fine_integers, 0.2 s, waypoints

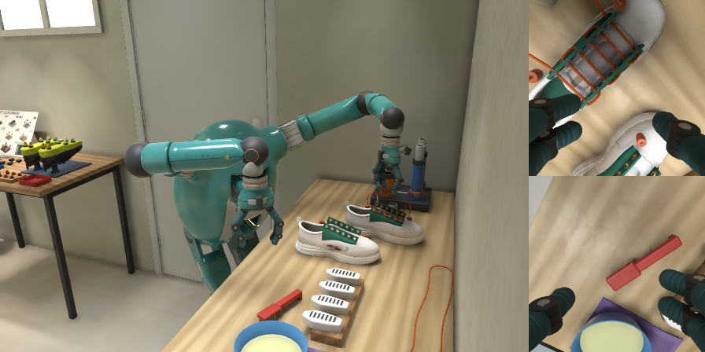R 540 -237 205, 0 1 -100, 39 92 1, 64, tips 0 -41 146, 12 40 147, -12 40 147. L 499 317 202, 0 0 -100, 97 -26 0, 54, tips 0 36 145, 12 -35 146, -12 -35 146. Base. Camera 1352 -770 710, -78 54 -32, 58 82 -3
54044,-23691,20518,-6188,-30787,-132,6407,0,-4117,14566,1151,4013,14695,-1151,3986,14676,49895,31688,20151,24922,19073,33,5396,0,3623,14506,1152,-3508,14614,-1151,-3457,14603,0,0,0

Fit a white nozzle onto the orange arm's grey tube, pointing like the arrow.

54056,-23742,20504,-6187,-30780,-149,6467,0,-4147,14568,1152,4049,14697,-1151,4022,14679,49908,31651,20165,24928,19086,38,5408,0,3650,14509,1151,-3482,14599,-1152,-3459,14596,1740,-3001,-78
